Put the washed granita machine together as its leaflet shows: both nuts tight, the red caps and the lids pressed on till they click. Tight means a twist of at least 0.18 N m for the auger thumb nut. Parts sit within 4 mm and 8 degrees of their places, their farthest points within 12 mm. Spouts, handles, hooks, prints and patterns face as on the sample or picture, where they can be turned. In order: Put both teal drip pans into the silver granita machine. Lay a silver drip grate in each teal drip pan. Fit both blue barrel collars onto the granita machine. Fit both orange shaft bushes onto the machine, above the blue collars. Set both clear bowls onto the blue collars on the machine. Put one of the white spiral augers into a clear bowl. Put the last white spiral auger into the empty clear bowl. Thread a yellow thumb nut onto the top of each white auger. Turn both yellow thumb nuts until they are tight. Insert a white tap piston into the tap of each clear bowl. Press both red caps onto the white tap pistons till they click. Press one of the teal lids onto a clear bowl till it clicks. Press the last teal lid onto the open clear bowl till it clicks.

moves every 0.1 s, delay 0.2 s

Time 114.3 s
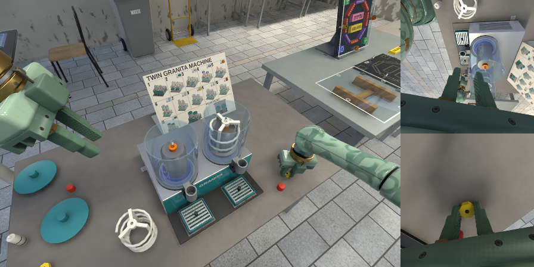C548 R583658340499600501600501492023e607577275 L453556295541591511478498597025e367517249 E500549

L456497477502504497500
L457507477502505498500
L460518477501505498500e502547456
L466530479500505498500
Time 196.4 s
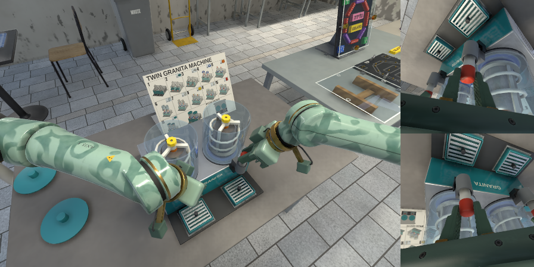C548 R531610327457587523449498414023e617558278 L495610306523588542413499549023e412555297 E500549

hold
L500497499
L498485495501500500500
R500498499 L495474491501500500507
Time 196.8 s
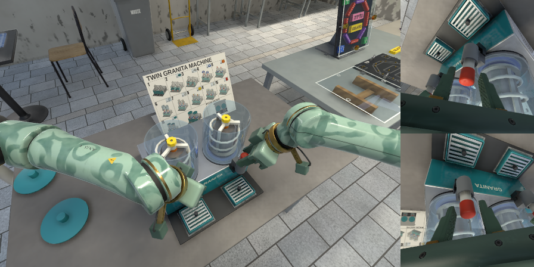C548 R531611327458588523449499414041e617558278 L494611306523588541413500549041e412555297 E500549

R503488497 L492477486
R507476495500501501500 L489489483
R510474495499504500500 L486513486
R510478495496508498500 L482533492
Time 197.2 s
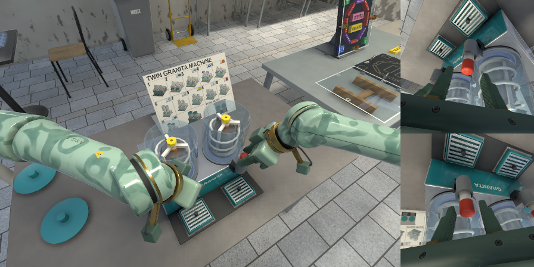C548 R532607326458588523449498414041e619555277 L492602301523588542413499549048e410549298 E500549

R511482495493517496500 L470537499e467520475
R512484494491525495500 L459531504500499500500e456507469
R514488493491529495500 L452522507500496501500
R516491493492530494500 L449518509500493502500
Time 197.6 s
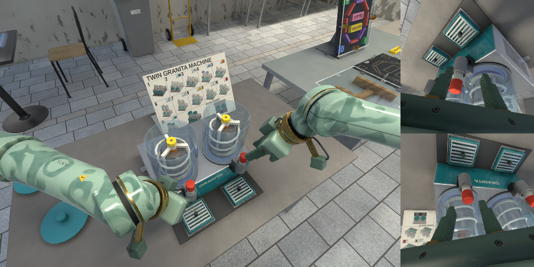C548 R537597324467591524430494429041e621549277 L479616299522588542412499548048e397557288 E500549

R516495494493528494500 L449514511500490502500
R515499494495525495500 L447512512500488502500
R513500494497521496500 L446511512500486502500
R512500494498517497500 L447510511501484502500e477489470
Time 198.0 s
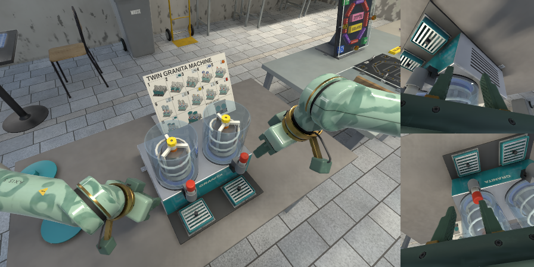C548 R544595321485596525407495464041e620543280 L457623304514588544407497535048e380554273 E500549

R510500495498513497500 L447509511502483502500e481489472
R508500497499510498500 L447508512502483502500e483490473
R504500498 L446508511502483502500e486492474
R501500499 L447507510503483502500e489493476
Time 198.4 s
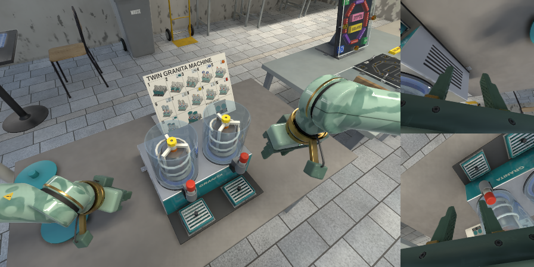C548 R548595319494597524402498482041e620541280 L436627308503588548401495515048e371550260 E500549

L448507509504483501500e491492479
L448506510505483501500
L448505510506483501500
L448505509506483501500
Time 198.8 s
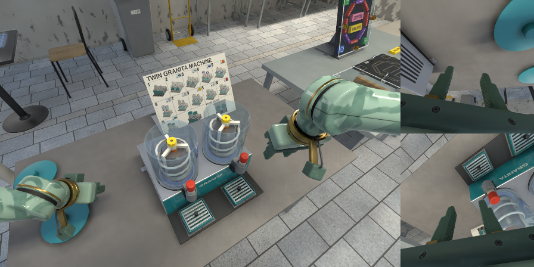C548 R549595319495597525401499485041e620541280 L413630313489585551401493489048e367546250 E500549

L446505508507484501500
L445504509507485501500
L446504509507486501500
L447503509507487501500
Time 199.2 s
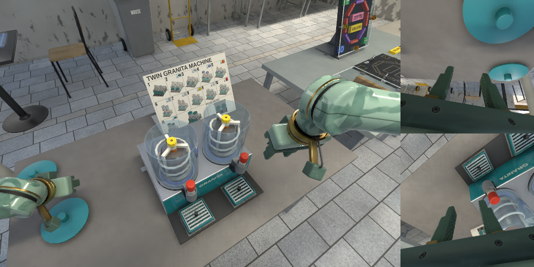C548 R549595319495597525401499485041e620541280 L390632317475580554407495464048e365545244 E500549

L448502509506489501500
L449502509505491500500
L453501510504494500500
L459501512503496500500
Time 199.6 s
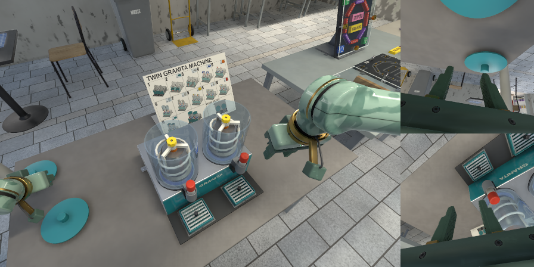C548 R549595319495597525401499485041e620541280 L367633321464575556415498448048e364544241 E500549

L467508514
L476516515e505508518
L485518514
L492514511
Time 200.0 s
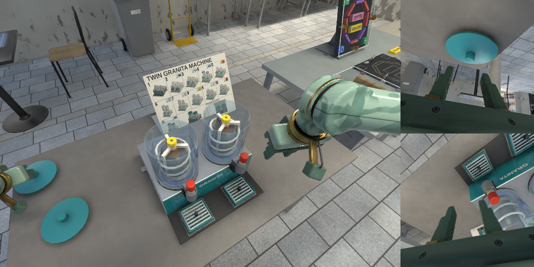C548 R549595319495597525401499485041e620541280 L350636326461573557418500443048e366546245 E500549

L497509505
hold
hold
hold
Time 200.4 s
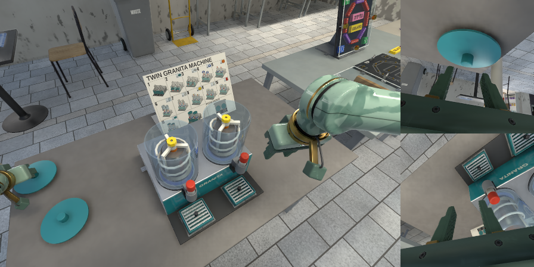C548 R549595319495597525401499485041e620541280 L347641330461573557418500443048e367549250 E500549

L497508505
L494516511
L492520513
L492519512
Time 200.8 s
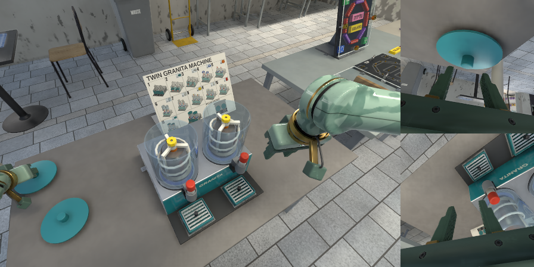C548 R549595319495597525401499485041e620541280 L345645332461573557418500443048e369552253 E500549

L494516510
L495512508
L497507505
L499503502
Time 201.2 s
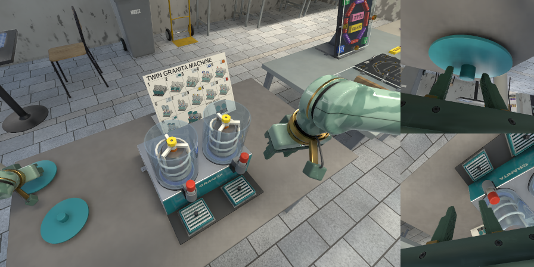C548 R549595319495597525401499485041e620541280 L342652337461573557418500443048e373558259 E500549

L499501500
hold
hold
L500501499499500500460
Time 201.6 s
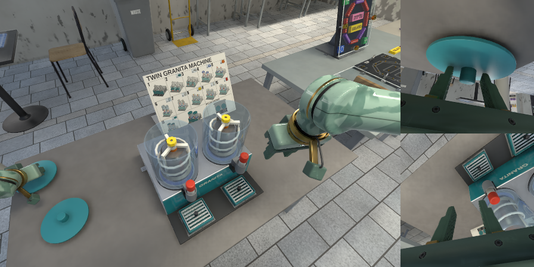C548 R549595319495597525401499485041e620541280 L342653338461572557418500443048e374559260 E500549

L500501499499500500460
L500501500500500500460
L500501500500500500490
L499501500500500500490
L499501500500500500490
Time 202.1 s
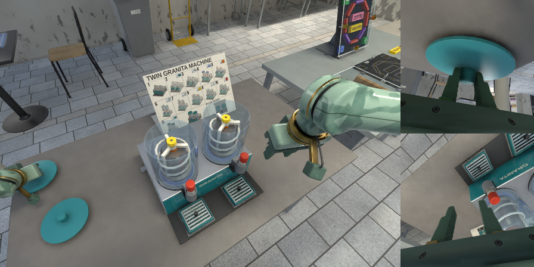C548 R549595319495597525401499485041e620541280 L342653338461573557418500443025e374559260 E500549

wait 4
L500489500
L502477500
L510466502
L520462505
